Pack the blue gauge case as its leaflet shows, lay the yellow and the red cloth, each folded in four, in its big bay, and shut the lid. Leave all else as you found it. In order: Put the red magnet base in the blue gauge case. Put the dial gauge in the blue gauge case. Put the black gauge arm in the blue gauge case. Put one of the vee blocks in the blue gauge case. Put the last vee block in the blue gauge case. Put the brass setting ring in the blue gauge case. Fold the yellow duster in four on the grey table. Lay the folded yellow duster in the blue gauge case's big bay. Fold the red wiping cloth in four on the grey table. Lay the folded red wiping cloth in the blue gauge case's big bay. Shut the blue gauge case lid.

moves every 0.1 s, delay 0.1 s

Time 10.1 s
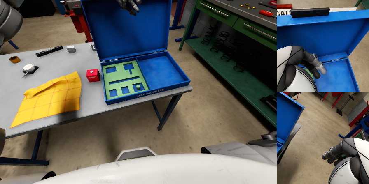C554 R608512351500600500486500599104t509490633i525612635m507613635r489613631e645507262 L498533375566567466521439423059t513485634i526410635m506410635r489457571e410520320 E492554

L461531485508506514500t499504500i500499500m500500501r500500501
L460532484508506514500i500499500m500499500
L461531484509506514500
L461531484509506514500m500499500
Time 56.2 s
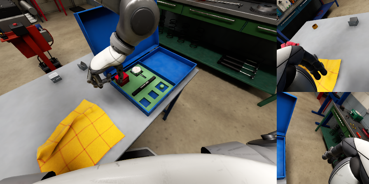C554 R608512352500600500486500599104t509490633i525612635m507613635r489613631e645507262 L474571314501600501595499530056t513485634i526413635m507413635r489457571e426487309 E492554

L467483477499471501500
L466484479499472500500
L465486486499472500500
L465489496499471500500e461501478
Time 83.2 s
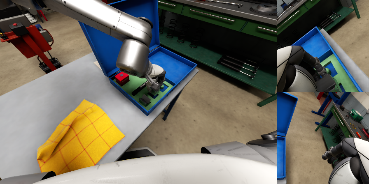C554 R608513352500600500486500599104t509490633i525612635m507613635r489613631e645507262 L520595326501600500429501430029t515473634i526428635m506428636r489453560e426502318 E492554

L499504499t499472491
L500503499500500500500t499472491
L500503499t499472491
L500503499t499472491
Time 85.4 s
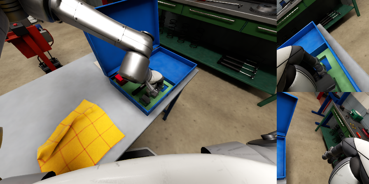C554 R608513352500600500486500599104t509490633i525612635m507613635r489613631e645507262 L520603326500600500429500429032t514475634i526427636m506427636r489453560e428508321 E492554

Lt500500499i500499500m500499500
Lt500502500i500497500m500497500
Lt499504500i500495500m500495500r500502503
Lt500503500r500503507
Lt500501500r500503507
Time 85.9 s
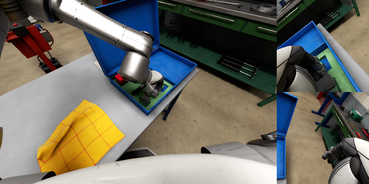C554 R608513352500600500486500599104t509490633i525612635m507613635r489613631e645507262 L520603326500600500429500429040t514478634i526423635m506422636r489454562e428508321 E492554

Lt500499500r500501506
Lr500500504
Lr500500503
hold
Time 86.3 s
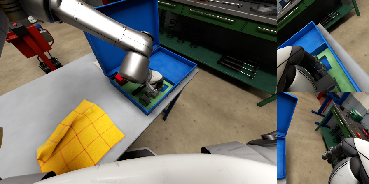C554 R608513352500600500486500599104t509490633i525612635m507613635r489613631e645507262 L520603326500600500429500429041t514478634i526421636m507421636r489456570e428508321 E492554

hold
L499496499t500503500i500496500m500496500
L499491499t499506500i500493500m500493500
L499484499t499508500i500492500m500492500
L498478499500499500500
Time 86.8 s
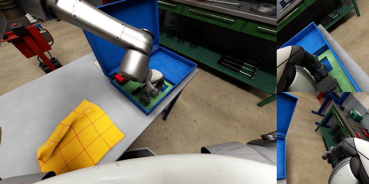C554 R608513352500600500486500599104t509490633i525612635m507613635r489613631e645507262 L520601326500600499430500429050t513482634i526416636m507416636r489456571e428507321 E492554

L492474499500497500500
L484472499500495500500
L473472499500492500500e476477482
L463475499500489500500
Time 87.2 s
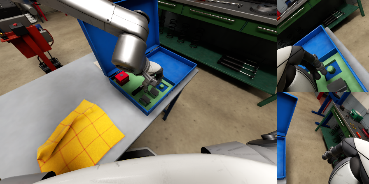C554 R608513352500600500486500599104t509490633i525612635m507613635r489613631e645507262 L516590326500600500434500425058t513486634i526413636m507412636r489456571e423499316 E492554

L456477499500486500500
L451478499499484500500
L449479499499484501500
L449479500500484501500e462487468
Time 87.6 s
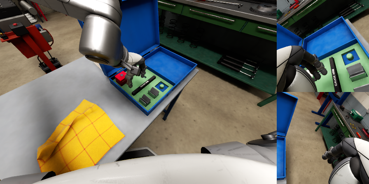C554 R608512352500600500486500599104t509490633i525612635m507613635r489613631e645507262 L497580326501600499451500413058t513486634i526413636m507412636r489456571e407491306 E492554

L450479500500484501500e463488465
L449479499500483501500e463493464
L449480499500483501500e463497463
L448481498499483501500e465499462
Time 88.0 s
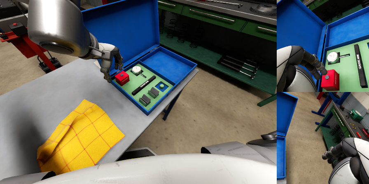C554 R608512352500600500486500599104t509490633i525612635m507613635r489613631e645507262 L475571326501600500474500404058t513486634i526413636m507412636r489456571e390487291 E492554

L447484497499482501500e467502461
L447487495500482501500e469505461
L447490494500481501500e471508462
L446491493500480501500e474510462
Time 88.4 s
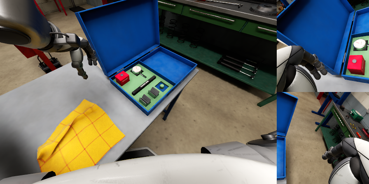C554 R608512352500600500486500599104t509490633i525612635m507613635r489613631e645507262 L453564325501600500500500400058t513486634i526413636m507412636r489456571e375488273 E492554

L445493492499480501500e476512461
L445493491499480501500e478514462
L445493491500480501500e480516464
L446494491500480501500e483517465
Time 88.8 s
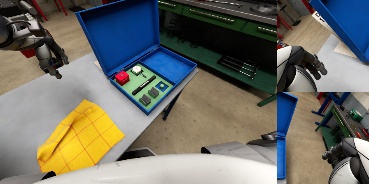C554 R608512352500600500486500599104t509490633i525612635m507613635r489613631e645507262 L430561322502600500529499404058t513486634i526413636m507412636r489456571e364493255 E492554

L446496491500480501500e486518467
L446497490500480502500
L446500488500479502500
L446503487499478501500
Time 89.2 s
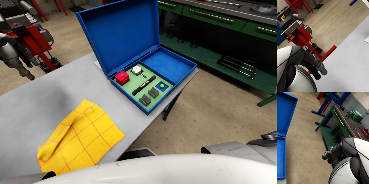C554 R608512352500600500486500599104t509490633i525612635m507613635r489613631e645507263 L407559318501600501556500417058t513486634i526413636m507412636r489456571e357502239 E492554

L446505486499478501500
L446506486500479501500
L446506486500478501500
L447506485499478501500
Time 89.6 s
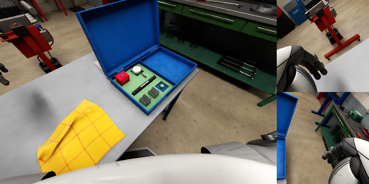C554 R608512352500600500486500599104t509490633i525612635m507613635r489613631e645507263 L384562312501600501579499438058t513486634i526413636m507412636r489456571e353511226 E492554

L449508484499479502500
L450512483500479502500
L451516481500478501500e499514484
L453520480500478501500
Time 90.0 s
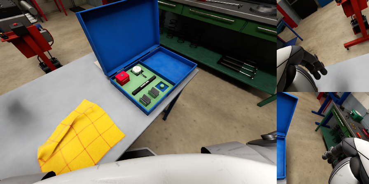C554 R608512352500600500486500599104t509490633i525612635m507613635r489613631e645507263 L363566305501600500594499466058t513486634i526413636m507412636r489456571e353517216 E492554

L455523479500479501500
L455525477499479501500
L456525477499479501500
L457525477500479502500
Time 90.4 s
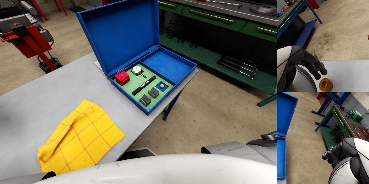C554 R608513352500600500486500599104t509490633i525612635m507613635r489613631e646507263 L344577296502600500600498497058t513486634i526413636m507412636r489456571e353522210 E492554

L460525479500481502500e500505496
L465525482499484501500
L474522486500488501500
L483519490500492501500
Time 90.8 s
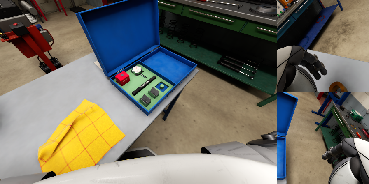C554 R608513352500600500486500599104t509490633i525612635m507613635r489613631e646507263 L328588288501600500597499523058t513486634i526413636m507412636r489456571e353524207 E492554

L492512495500495501500
L498507498
L500503499
hold
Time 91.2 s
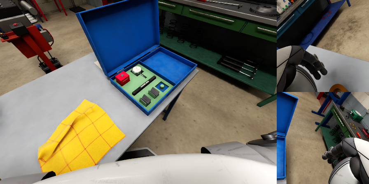C554 R608513352500600500486500599104t509490633i525612635m507613635r489613631e646507263 L325593286500600500596500529058t513486634i526413636m507412636r489456571e353523208 E492554

hold
L500503500
L500508500
L499514500
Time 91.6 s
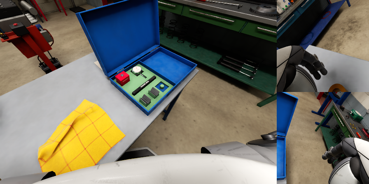C554 R608513352500600500486500599104t509490633i525612635m507613635r489613631e646507263 L325594286500600500596500529058t513486634i526413636m507412636r489456571e353523209 E492554

L499518500
L499519500
L500518499
L500513499
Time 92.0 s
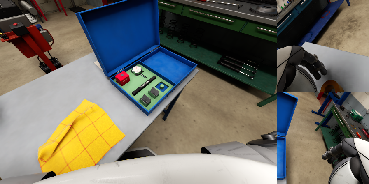C554 R608513352500600500486500599104t509490633i525612635m507613635r489613631e646507263 L324602287500600500596500529058t513486634i526413636m507412636r489456571e353522212 E492554

L501508499
hold
L500500499
hold
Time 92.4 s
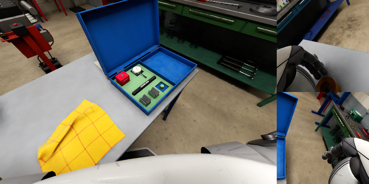C554 R608513352500600500486500599104t509490633i525612635m507613635r489613631e646507263 L324606287500600500596500529058t513486634i526413636m507412636r489456571e352521214 E492554

hold
hold
hold
L501499499
hold
L501499500
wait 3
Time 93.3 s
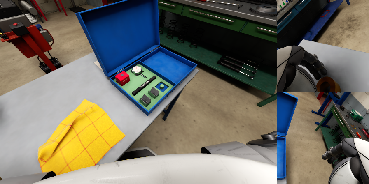C554 R608513352500600500486500599104t509490633i525612635m507613635r489613631e646507263 L324605287500600500596500529058t513486634i526413636m507412636r489456571e352521214 E492554

Lt501495500i500504500m500504500
Lt501493500i500505500m500506500
Li500505500m500506500
Lt501496500i500505500m500506500
Lt500501500i500506500m500506500
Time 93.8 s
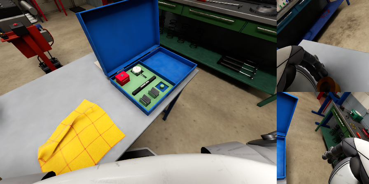C554 R608513352500600500486500599104t509490633i525612635m507613635r489613631e646507263 L324605287500600500596500529047t513481634i526418636m507419636r489456571e352521214 E492554

Li500506500m500506500
Li500506500m500501499
Li499506500
Lt500494499i499503499m500504499
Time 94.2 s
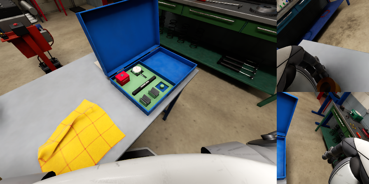C554 R608513352500600500486500599104t509490633i525612635m507613635r489613631e646507263 L324605287500600500596500529043t513483634i526424636m506423635r489456571e352521214 E492554

Lt501482497i499507498m500509498r500500498
Lt502472494i499512497m500513496r500500497
Lt503470493i498513497m500513496r500500497
Lt502473494r500500497
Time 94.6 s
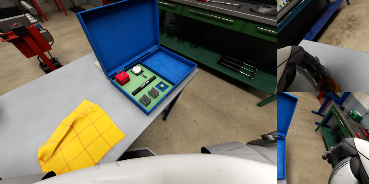C554 R608513352500600500486500599104t509490633i525612635m507613635r489613631e646507263 L325606287500600500596500529039t514480634i526425635m507425635r489456568e352521214 E492554

Lt501479496i498510497m499511497r500500497
Lt501479496r500500497
Lt501479496r500499497
Lt501479496i499510498r500499497
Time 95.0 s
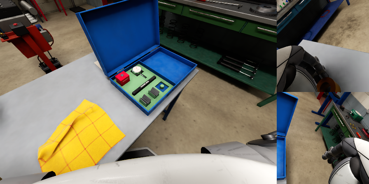C554 R608513352500600500486500599104t509490633i525612635m507613635r489613631e646507263 L324605287500600500596500529039t513480634i525425635m506425635r489456565e352521214 E492554

L500497499t501479496r500499497
L500494499t501479496
L501488499t501477495i499511497r500499498
L501480499t501479496
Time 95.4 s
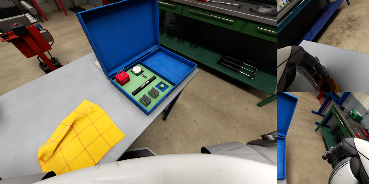C554 R608513352500600500486500599104t509490633i525612635m507613635r489613631e646507263 L324604287500600500596500529039t513480634i526425636m506425635r489455561e353521213 E492554

L504474500500501500500t501479496i499510498r500499499
L510472501500503500500t501476495i498511497m500512496
L520475504500505500500t501473494i498513497m500513496
L531479507500507500500t502470492i498514496m500515494
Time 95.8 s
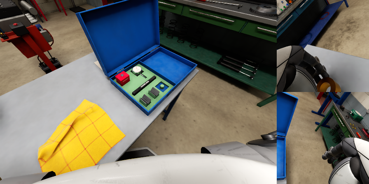C554 R608513352500600500486500599104t509490633i525612635m507613635r489613631e646507263 L327594287500600500597500526039t514480634i526425636m506425635r489454560e353522210 E492554

L541483509500508500500t502470492
L548485510500510500500t502470492
L551487511500511500500t502471492
L552488512500511499500t502471492
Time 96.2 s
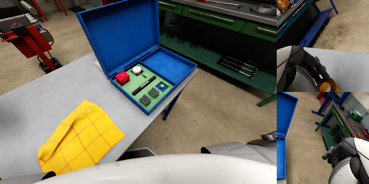C554 R608513352500600500486500599104t509490633i525612635m507613635r489613631e646507263 L345587292499600500599501512039t514480634i526426635m506425635r489454560e353521211 E492554

L552488512500511499500t501471492
L552489512499511499500t501471492
L552489512499511499500t501471493
L552490512500511499500t501471492
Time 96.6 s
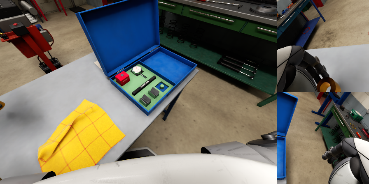C554 R608513352500600500486500599104t509490633i525612635m507613635r489613631e646507263 L368582297499600500600501496039t514480634i526426635m506425635r489454560e352516220 E492554

L553492512500512499500t501471492
L553494512500512499500t501470492e509477546
L553494512500511499500t501471492e514474550
L553494512500511499500t501471492e519475553
